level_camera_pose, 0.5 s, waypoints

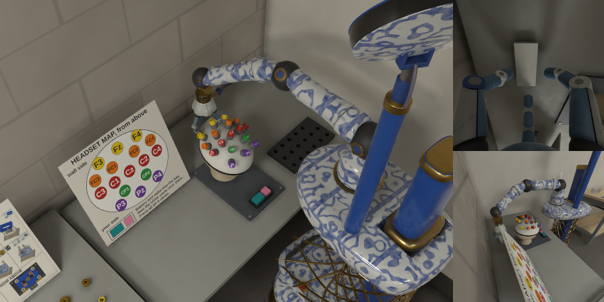R -93 1550 1336, 0 100 0, 37 0 -93, 60, tips 0 -37 146, 33 19 147, -33 19 147. Base. Camera 2331, -1 79 61, 100 1 0
R477887584500600500537500407060t500500500i500500500m500500500 B500500500

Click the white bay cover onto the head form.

R476893585500600500537500407060m500501500
